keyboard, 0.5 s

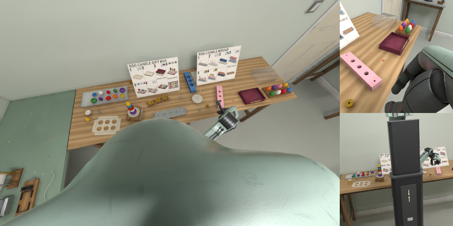R 362 711 361, -14 89 43, 95 0 30, 7, tips 20 37 148, 21 74 150, 8 53 90, -14 48 80. Base. Camera 1714, 0 90 44, 100 0 0

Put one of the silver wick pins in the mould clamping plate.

> a70 f43 w20 i5 e16 j1
